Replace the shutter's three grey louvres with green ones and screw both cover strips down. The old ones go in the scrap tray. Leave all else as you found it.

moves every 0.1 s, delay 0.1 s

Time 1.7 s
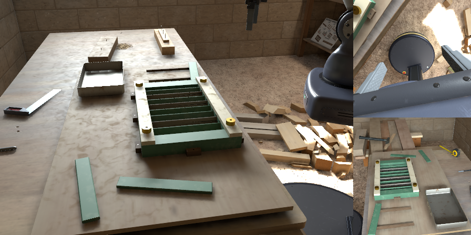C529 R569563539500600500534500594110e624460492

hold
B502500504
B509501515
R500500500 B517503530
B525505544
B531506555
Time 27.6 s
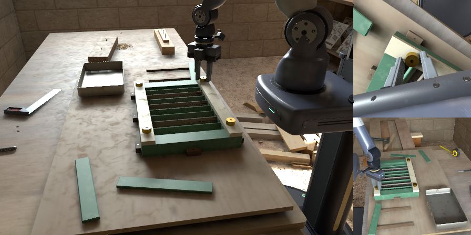C529 R524607516500600500572500430033e555472497

R501500500501556500500
R500500500501552500500
R500500500500532500500
R500499500500512500500
hold
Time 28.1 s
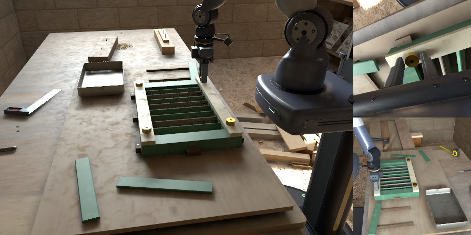C529 R524607516500600500508500400033e555472497

R500500500500500500467
R501500500
hold
hold
R501500500500496500500
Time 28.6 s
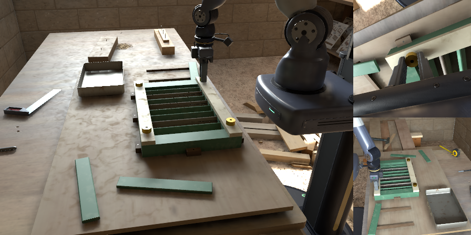C529 R524607516500600500508500400023e555472497

R501500500500476500500
R501499500500455500500
R501499500500446500500
R501500500499445500500
R501500500499445500500
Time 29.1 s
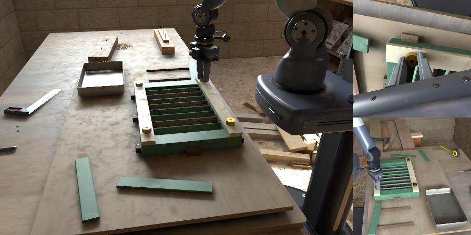C529 R524607516500600500575500433023e555472497

R501499500500444500500
R500499500500444500500
R500499500499443500500
R500499500499443500500
R500500500499444500500
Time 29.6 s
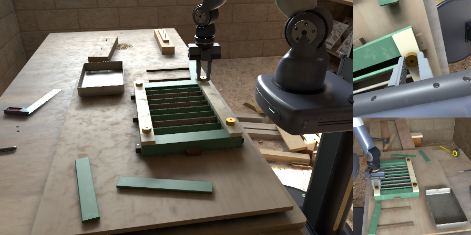C529 R524607516500600500595500532023e555472497

R500500500500445500500
R500499500500445500500
R500499500499444500500
R500499500499444500500
R500499500500443500500
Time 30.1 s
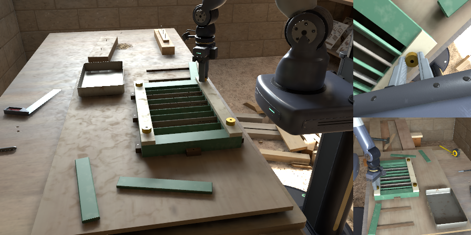C529 R524607516500600500521500598023e555472497

R500500500500443500500
R500500500499443500500
R500499500499444500500
R500499499499444500500
R500499499499445500500
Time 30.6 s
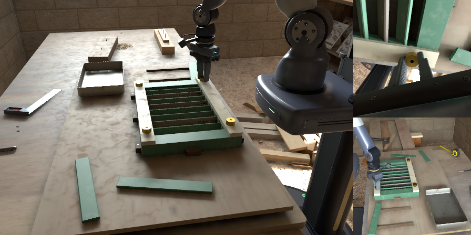C529 R524607516500600500426500567023e555472497

R500499499499444500500
R500500499499444500500
R500500499499444500500
R500499499499444500500
R500499499499444500500
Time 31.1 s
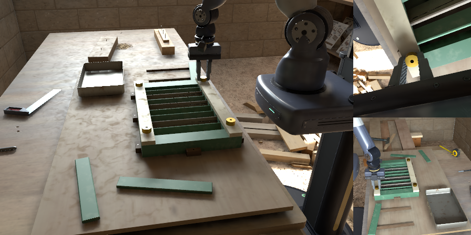C529 R524607516500600500405500469023e555472497

R500499499499448500500
R500499499499467500500
R501500499499488500500
hold
hold
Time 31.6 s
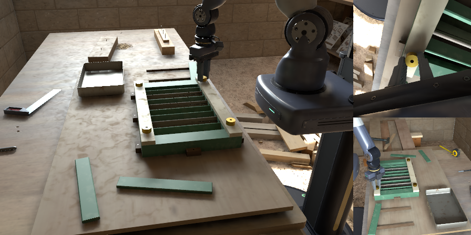C529 R524607516500600500432500427023e555472497

R501500499500500500510
hold
R500499500
hold
R500500500499504500500
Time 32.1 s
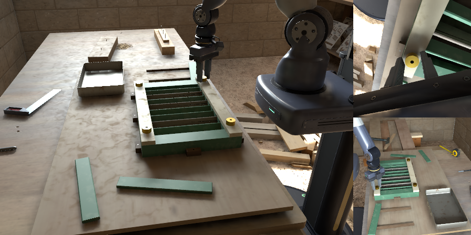C529 R524607516500600500432500427033e555472496

R500500500500522500500
R500500500500541499500
R500499500500550500500
R501500500500551500500
R501500500500552500500
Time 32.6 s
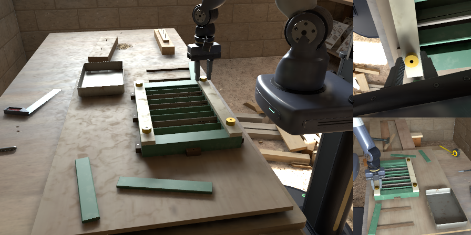C529 R524607516500600500401500488033e555472497

R500500500500552500500
R500499500500552500500
R501499500500551499500
R501500500500552499500
R500500500501552500500
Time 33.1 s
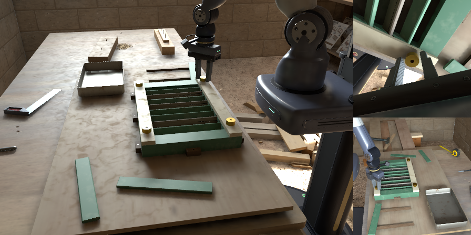C529 R524607516500600500433500575033e555472497

R500500500501552500500
R500499499500552500500
R500500500500552500500
R500500500500552500500
R501500500500552500500
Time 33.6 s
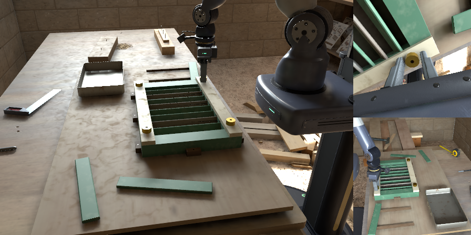C529 R524607516500600500523500597033e555472497

R501499500500553500500
R500499500500553500500
R500500500500552500500
R500500500500552500500
R501500500500547500500
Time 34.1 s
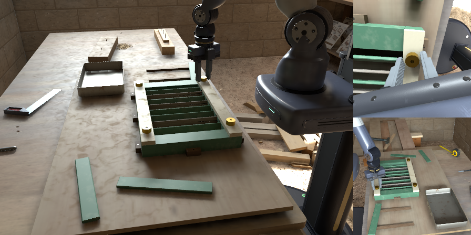C529 R524607516500600500594500535033e555472497

R501500500500530500500
R500500500500511500500
hold
R500499499500500500467
hold
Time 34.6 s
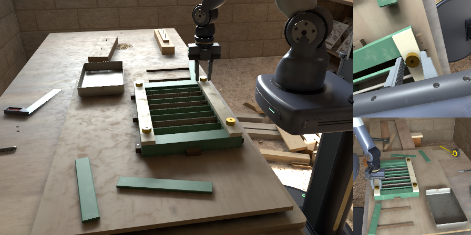C529 R524607516500600500600500508029e555472497

hold
hold
R500500501500496500500
R500500501500479500500
R500500500500460500500
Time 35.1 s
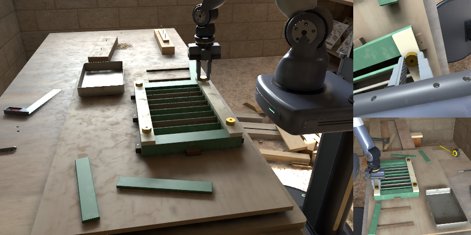C529 R524607515500600500598500521023e555472497

R500500500500450500500
R500500500500448500500
R500500500500449500500
R500500500500449500500
R500500500499449500500
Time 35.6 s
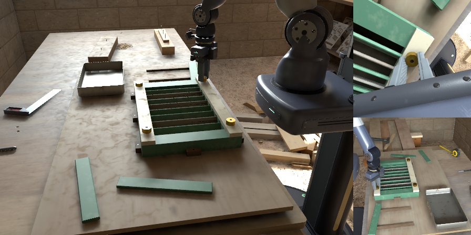C529 R524606516500600500541499591023e555472496

R500500500499448500500
R499500500499448500500
R499500500499449500500
R499500500499449501500
R499500499499449501500
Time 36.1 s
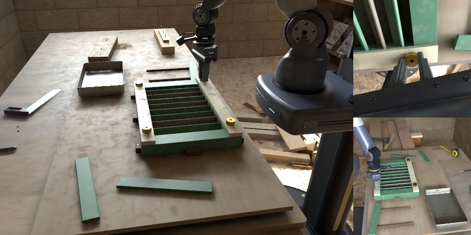C529 R524606516500600500448500585023e555472497

R500500499499450500500
R500500499499449500500
R500500499499448500500
R500500499499448500500
R500500499499449500500
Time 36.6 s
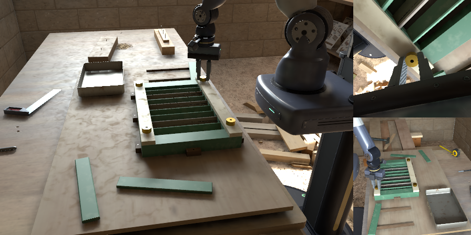C529 R524606516500600501400500507023e555472496

R500499499499453500500
R500498499500470500500
R501496499500489500500
hold
hold
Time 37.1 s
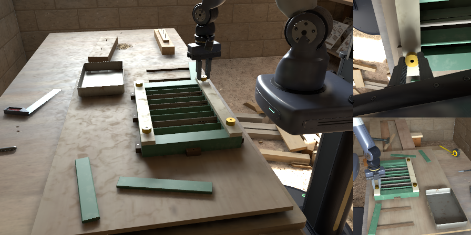C529 R524605516500600500408500462023e556471496

hold
R500490500500506500500
R496481501500513500500
R481482507500526500500
R465490513500539500500
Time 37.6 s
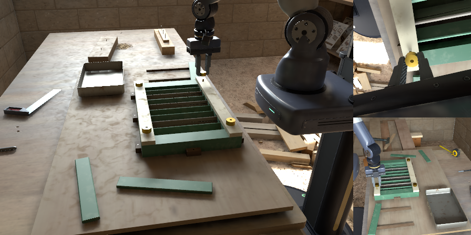C529 R521600517500600500402500482023e558469494

R455496516500544500500
R453500516500542500500
R453501516500542500500
R453501517500543500500
R454500517501542501500
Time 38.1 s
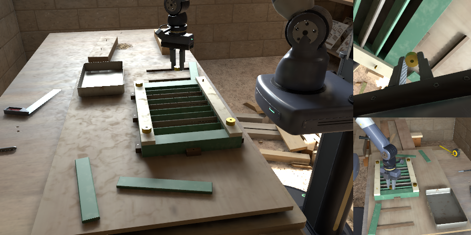C529 R496599525501600500419501559023e545478499

R455502516501542501500
R462512513500544500500
R471525510500547500500
R484537506501546501500
R495541502501539501500
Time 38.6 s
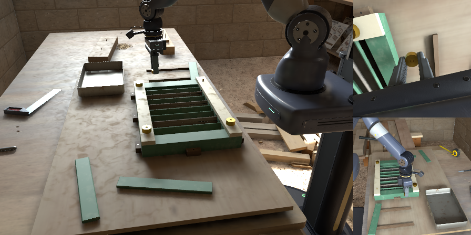C529 R478609532501600500489500599023e532492504

R501534500501525501500
R502522499500511500517
R502510499
R501502500
hold
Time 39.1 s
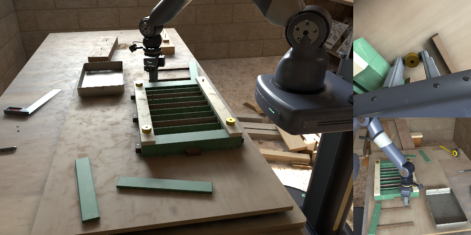C529 R478620532500600500513500599040e528499506

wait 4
R501499499
hold
hold
hold
R501487500500507500500
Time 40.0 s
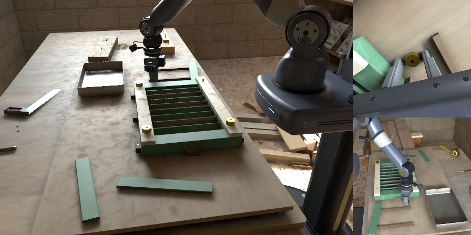C529 R478620531500600500512500599040e528498506

R501474500500516500503
R500466500501531501500
R500466499501545500500
R499468495500552500500
R497473491500553500500
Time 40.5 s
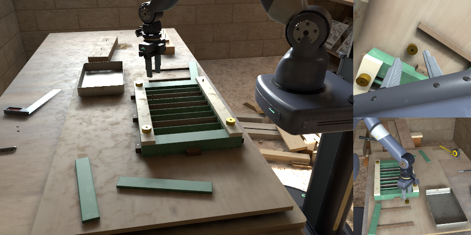C529 R477604531500600500569500573043e534489502

R494480485500553500500
R491487479500554500500
R488493473500553500500
R487497469500552500500
R486499467500554500500
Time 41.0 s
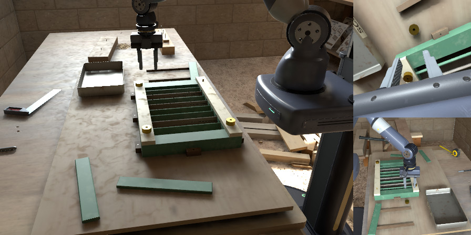C529 R472598518500600500598500482043e533486495

R487501469500552500500
R488503472500550500500
R491505478500543500500
R495504487500528500500
R499502496500512501500
